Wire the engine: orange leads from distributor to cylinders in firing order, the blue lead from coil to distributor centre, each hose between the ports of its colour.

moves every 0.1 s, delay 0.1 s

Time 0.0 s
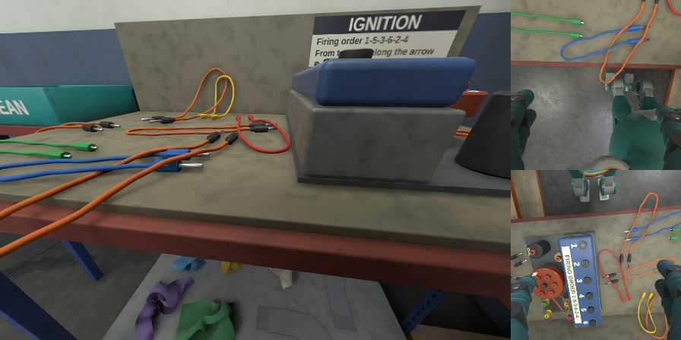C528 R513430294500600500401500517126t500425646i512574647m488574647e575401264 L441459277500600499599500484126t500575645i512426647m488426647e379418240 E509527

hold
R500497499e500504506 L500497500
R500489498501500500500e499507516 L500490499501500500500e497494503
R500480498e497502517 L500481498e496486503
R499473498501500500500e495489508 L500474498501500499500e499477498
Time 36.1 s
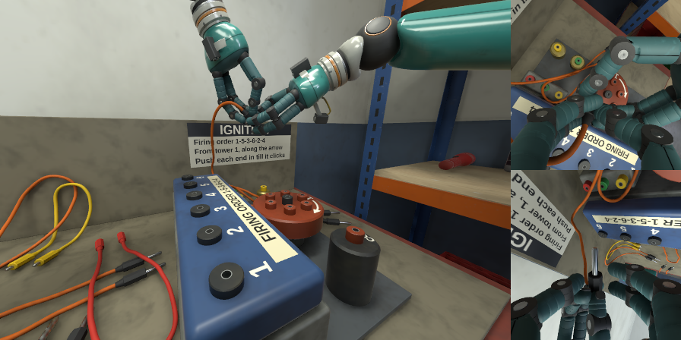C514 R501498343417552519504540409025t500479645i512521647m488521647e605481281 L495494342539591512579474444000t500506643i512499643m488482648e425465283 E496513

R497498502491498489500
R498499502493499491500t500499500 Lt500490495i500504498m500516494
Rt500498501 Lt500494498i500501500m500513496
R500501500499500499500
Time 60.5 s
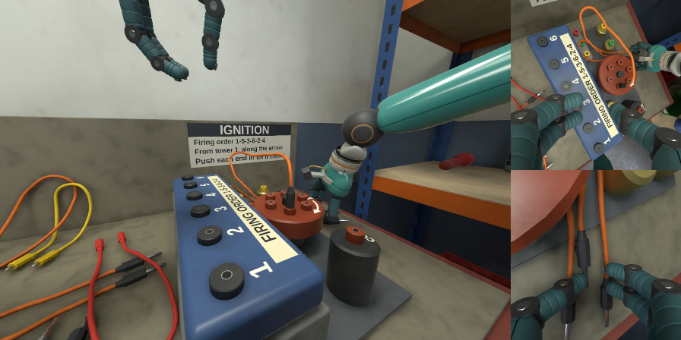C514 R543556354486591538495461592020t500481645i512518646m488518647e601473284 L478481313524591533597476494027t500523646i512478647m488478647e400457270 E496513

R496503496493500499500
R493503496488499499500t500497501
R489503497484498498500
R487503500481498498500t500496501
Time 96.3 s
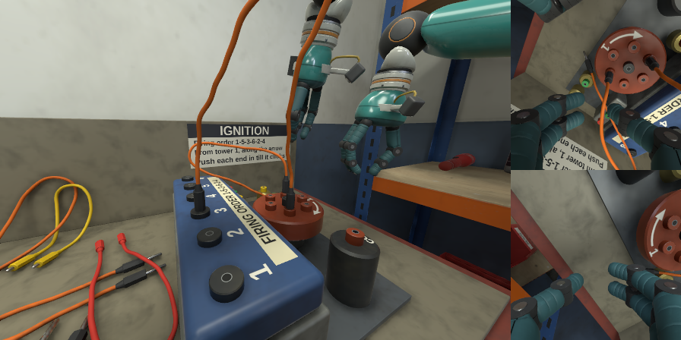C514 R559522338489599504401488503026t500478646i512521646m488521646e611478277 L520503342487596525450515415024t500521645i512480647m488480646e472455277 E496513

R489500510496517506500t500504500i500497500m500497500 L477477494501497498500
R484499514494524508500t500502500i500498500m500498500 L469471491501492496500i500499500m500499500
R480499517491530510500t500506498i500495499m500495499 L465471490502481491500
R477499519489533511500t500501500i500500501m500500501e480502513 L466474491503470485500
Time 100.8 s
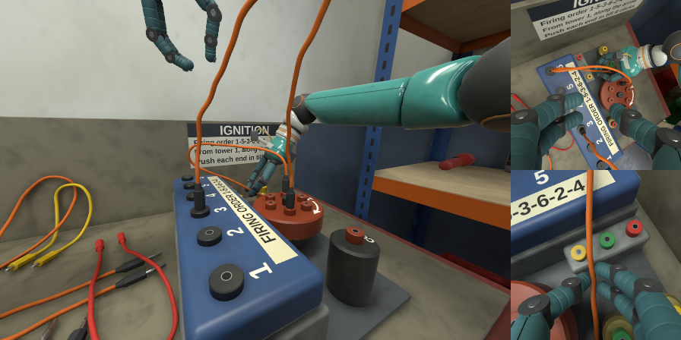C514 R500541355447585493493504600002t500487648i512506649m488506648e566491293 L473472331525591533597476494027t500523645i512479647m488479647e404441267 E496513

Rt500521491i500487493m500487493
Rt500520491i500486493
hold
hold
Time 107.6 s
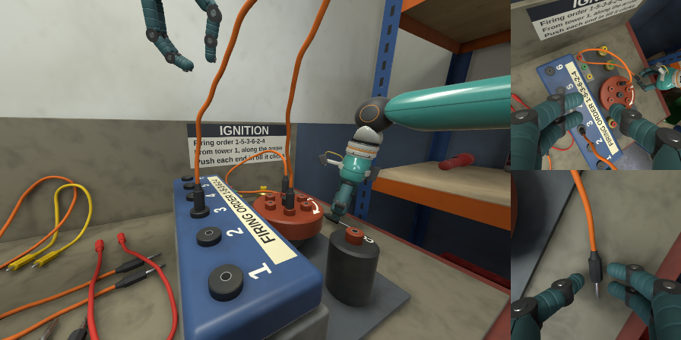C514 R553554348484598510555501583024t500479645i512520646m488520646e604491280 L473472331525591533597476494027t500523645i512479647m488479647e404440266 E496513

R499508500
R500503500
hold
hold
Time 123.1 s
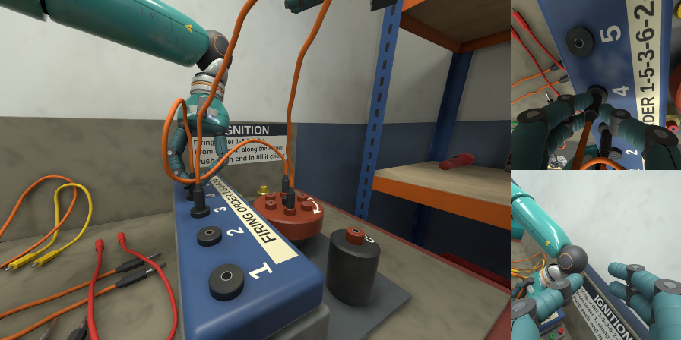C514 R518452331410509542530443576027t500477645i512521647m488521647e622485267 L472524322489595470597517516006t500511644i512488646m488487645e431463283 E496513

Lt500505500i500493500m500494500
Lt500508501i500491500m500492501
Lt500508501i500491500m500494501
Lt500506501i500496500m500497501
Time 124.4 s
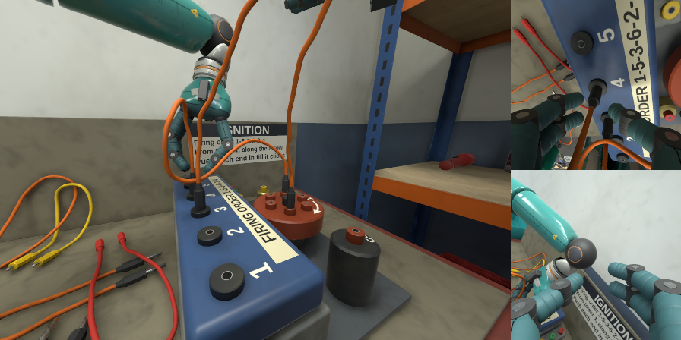C514 R518452331410509542530443576027t500477645i512521647m488521647e622485267 L473515325487594470598517508026t500522646i512479647m488479646e434460284 E496513

L494456513500514500500e521471494
L482449505501515498500e500462489
L472450495501517495500e476458483
R499500500500500499500 L469457483502525491500
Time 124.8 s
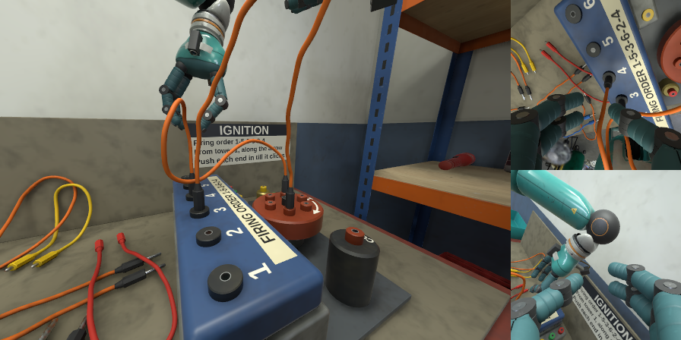C514 R518453331410509542530443576027t500477645i512521647m488521647e621485267 L468495328483595475598514487026t500522646i512479647m488479646e440448281 E496513

L471466476503533488500
L475472473504536487500
L478477473504536488500
R500501500 L479480474504537490500
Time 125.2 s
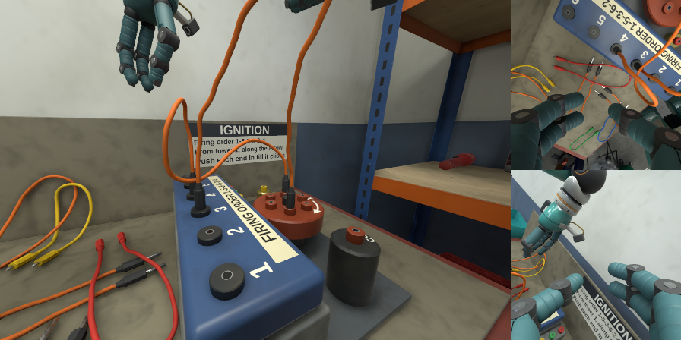C514 R518452331410510542529443576027t500477645i512521647m488521647e622484267 L457481318490599486582500443026t500522646i512479647m488479646e418436272 E496513

L479482475505536492500e460494473
L482485477505531494500e466497475
L486486481505525495500e474500480
L490491488503518497500e482502486
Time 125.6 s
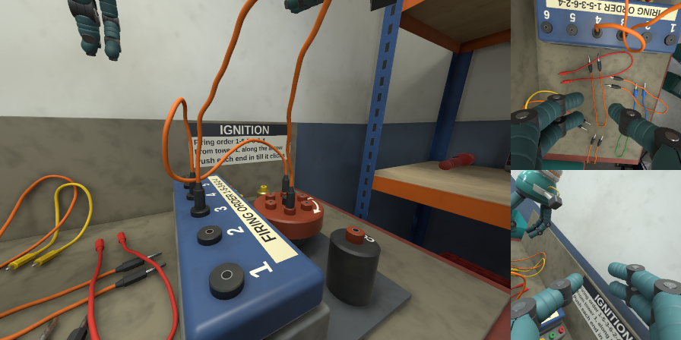C514 R518452331410510542529443576027t500477645i512521647m488521647e622484267 L449474308498600498545499411026t500522646i512479647m488479646e401433260 E496513

L494494493502511498500
L497500497500505499500
hold
hold
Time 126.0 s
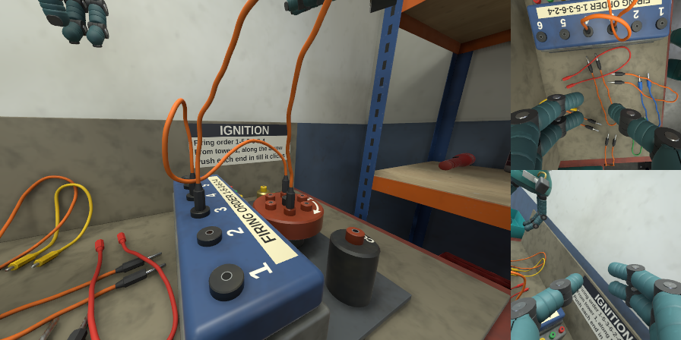C514 R518453331410510542529443576027t500477645i512521647m488521647e622485267 L447472305501600501531501405026t500522646i512479647m488479646e395434256 E496513

hold
hold
hold
R500499500
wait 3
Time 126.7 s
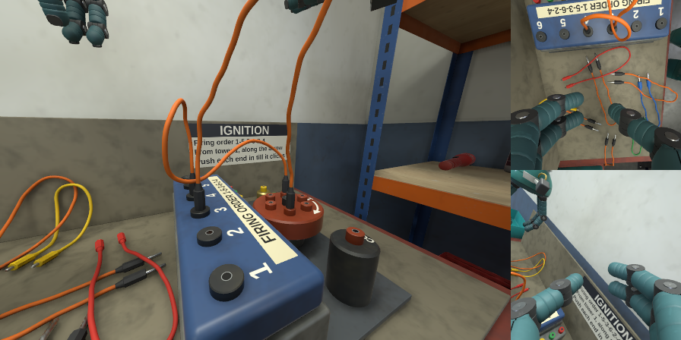C514 R518452331410510542529443576027t500477645i512521647m488521647e622484267 L447472305501600501531500405026t500522646i512479647m488479646e395434256 E496513

B500500502
B500499510
B500499524
B500498539
B499497551
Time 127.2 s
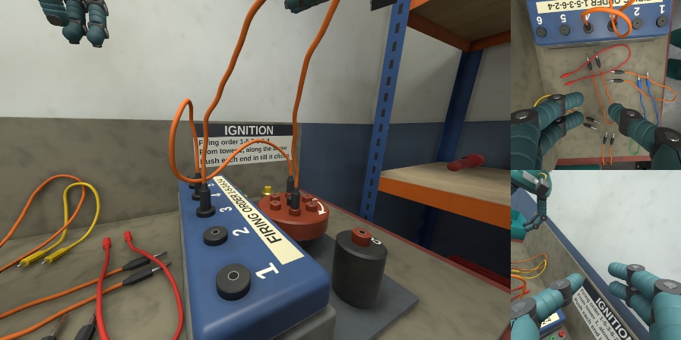C514 R518452331410510542529443576027t500477645i512521647m488521647e621484267 L447472305500600501531500405026t500522646i512479647m488479646e395434256 E496513

B499496562
B500496569
B500496573
B499496572
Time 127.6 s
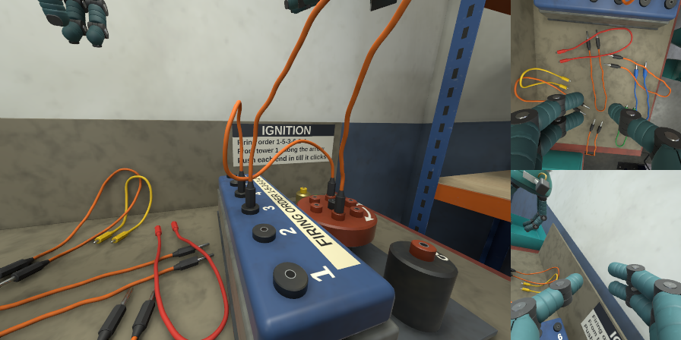C514 R518452331410510542529443576027t500477645i512521647m488521647e621484267 L447472305501600501531500405026t500522646i512479647m488479646e395434256 E496513

B499496569
B500497562
B500497553
B500498541
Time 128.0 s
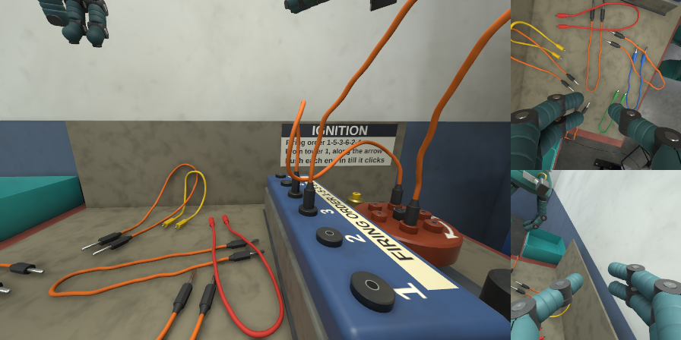C514 R518452331410510542529443576027t500477645i512521647m488521647e622484267 L447472305501600501531500405026t500522646i512479647m488479646e395434256 E496513

B500498527
B500499511
hold
hold
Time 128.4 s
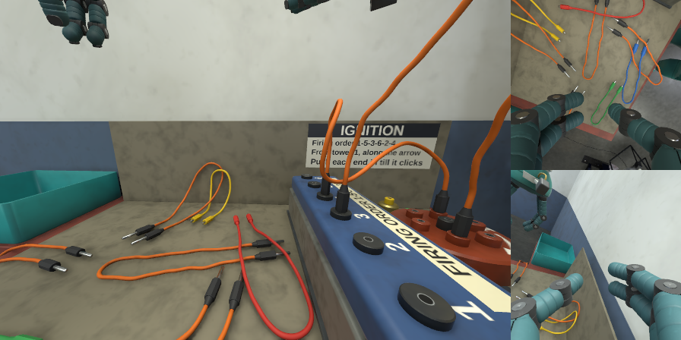C514 R518452331410510542529443576027t500477645i512521647m488521647e622484267 L447472305501600501531500405026t500522646i512479647m488479646e395434256 E496513

hold
hold
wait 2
R500499501501500500500
R500497503502501500500
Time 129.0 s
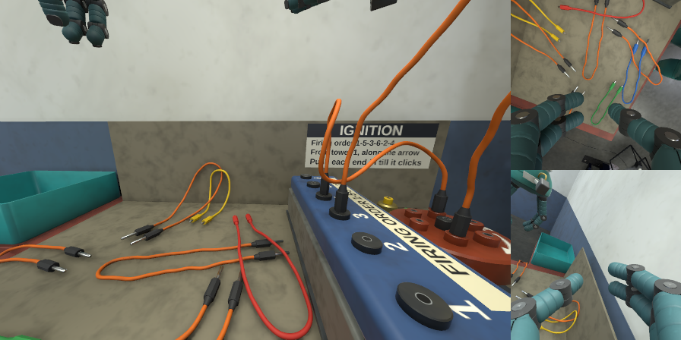C514 R518452331410510542529443576027t500477645i512521647m488521647e622484267 L447472305501600501531500405026t500522646i512479647m488479646e395434256 E496513

R500494506505502500500
R501491509508503501500
R502488512511505501500
R502484515515506501500e498495503
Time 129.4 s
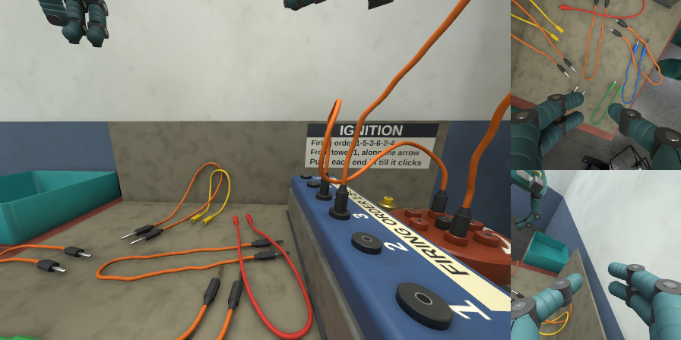C514 R518450333411506545532437571027t500477645i512521647m488521647e621484268 L447472305501600501531500405026t500522646i512479647m488479646e395434256 E496513

R502480516518507500500
R502476516520507500500
R502472515523508500500e495495505
R503469514527509499500e495493505
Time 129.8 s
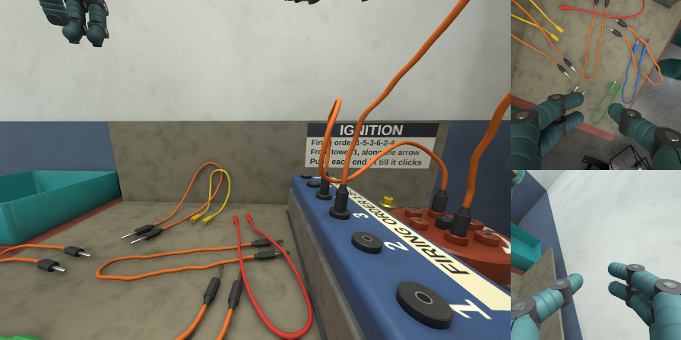C514 R519441340416493553538422550027t500477645i512521647m488521647e619483270 L447472305501600501531500405026t500522646i512479647m488479646e395434256 E496513

R503466510530509499500e495492506
R501465506532508498500e494493507
R499462501534508497500e492493508
R497460494537508496500e491492508
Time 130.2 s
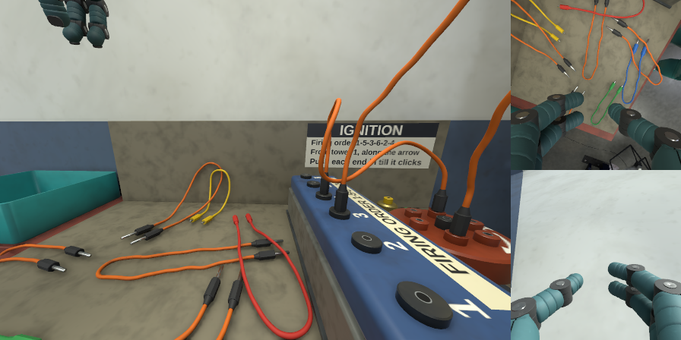C514 R520426345422471555539408507027t500477645i512521647m488521647e617479272 L447472305501600500531500405026t500522646i512479647m488479646e395434256 E496513

R493465487539508495500e491492508
R490468481541507494500e491491508
R486472474543506492500e490490508
R481480468544504490500e490489508
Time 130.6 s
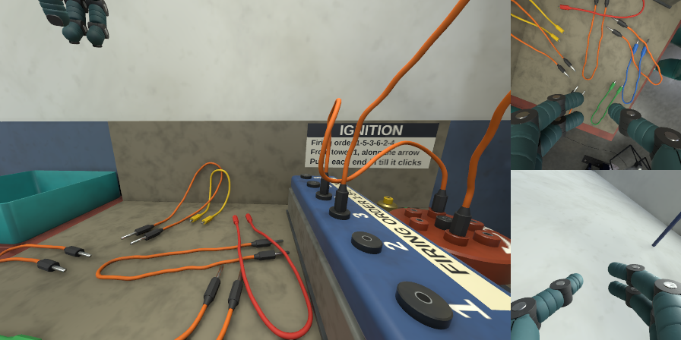C514 R517410340424448540530418451026t500477645i512521647m488521647e613475275 L447472305501600501531500405026t500522646i512479647m488479646e395434256 E496513

R478489464545503489500
R475500462545502487500
R472509458547502485500
R471520458548502483500e491485504
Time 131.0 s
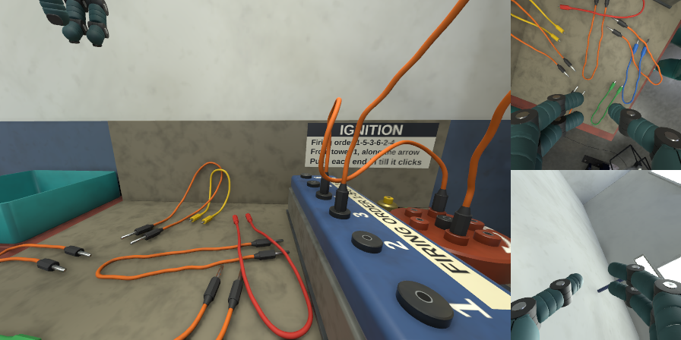C514 R508404324416445507517463409026t500477645i512521647m488521647e609470278 L447472305501600501531500405026t500522646i512479647m488479646e395434256 E496513

R473529461548501481500e492485503
R476537466548500480500
R480544474547499480500
R486547481546497479500
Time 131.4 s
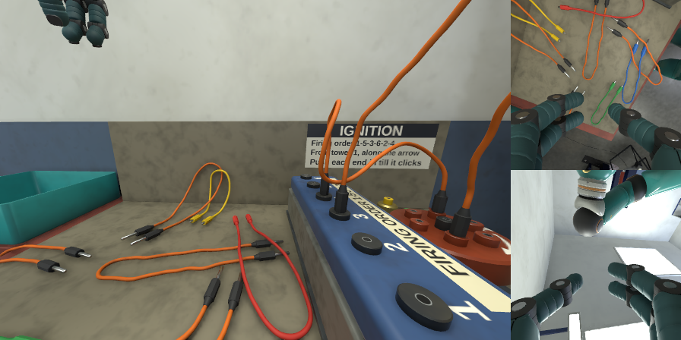C514 R496417306405476479514529405026t500478645i512521647m488521647e606464280 L447472305501600501531500405026t500522646i512479647m488479646e395434256 E496513

R493549489544496478500
R499550498541496477500
R505549505539495477500e494485500
R510545511536495477500e494487500
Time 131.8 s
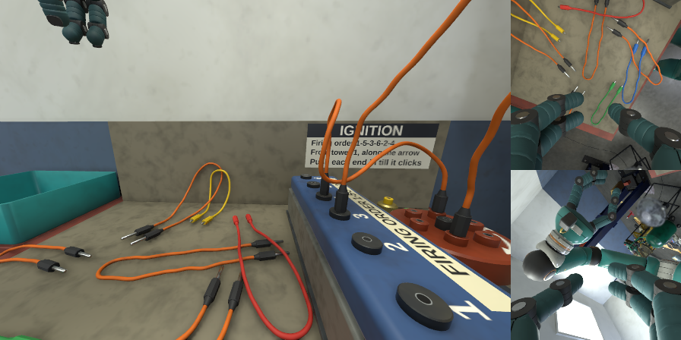C514 R492439301407524473536573442026t500478645i512521647m488521647e604455279 L447472305501600501531500405026t500522646i512479647m488479646e395434256 E496513

R515540516533495476500e495486499
R519533520531495477500
R522528522528495477500
R524521523525496478500
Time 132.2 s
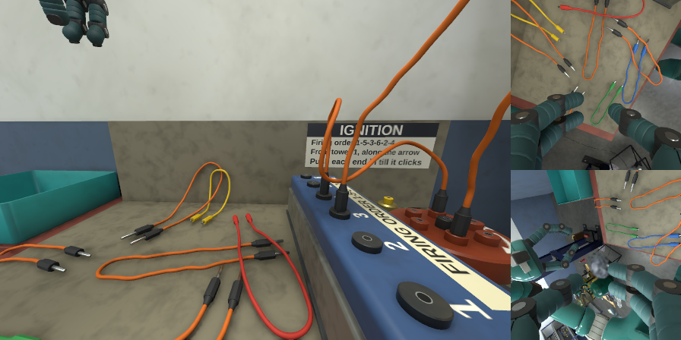C514 R499458307424564488565575485026t500478645i512521647m488521647e602450279 L447472305501600500531500405026t500522646i512479647m488479646e395434256 E496513

R525516523521497479500
R525512522518498481500
R523507520516498483500
R522504518514499484500e497494499
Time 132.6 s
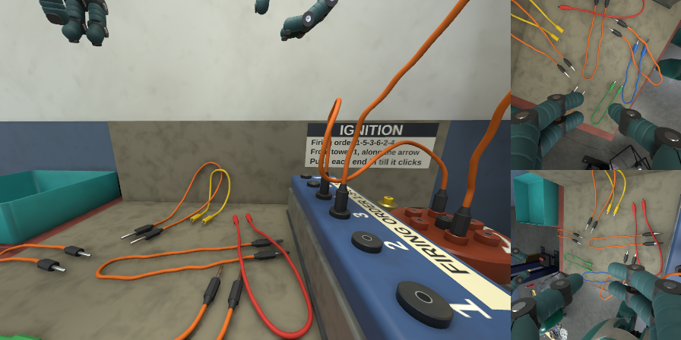C514 R510466318447584509585552510026t500478645i512521647m488521647e601444277 L447472305501600501531500405026t500522646i512479647m488479646e395434256 E496513

R519502516512499486500
R516500513509499489500
R513499509507500492500
R509499506505500494500
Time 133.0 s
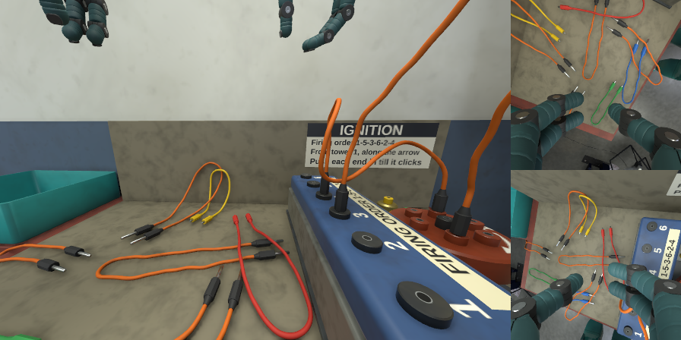C514 R519467325465591524593531520026t500478645i512521647m488521647e600442277 L447472305501600501531500405026t500522646i512479647m488479646e395434256 E496513

R505500504503500496500
hold
hold
hold
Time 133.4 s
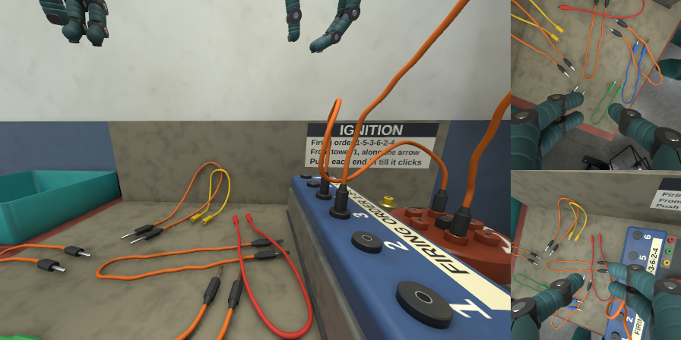C514 R522467327471591529595524521026t500478645i512521647m488521647e600441276 L447472305501600501531500405026t500522646i512479647m488479646e395434256 E496513

L500503499500495500500t500499500i500501500
L499508497500488500500
L498513495500480500500
L498517493500473499500
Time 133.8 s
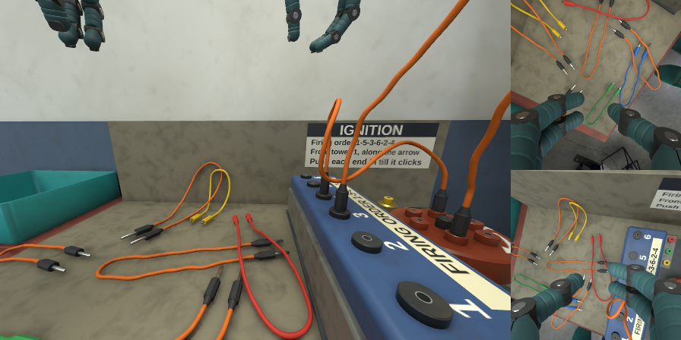C514 R522467327471591529595524521026t500478645i512521647m488521647e600441276 L446474305500600501543500410025t500521646i512480647m488479646e394434256 E496513

L498522492500467499500e491502492
L498525491500463499500e492501492
L497525490499460499500e492501492
L497527490499460499500
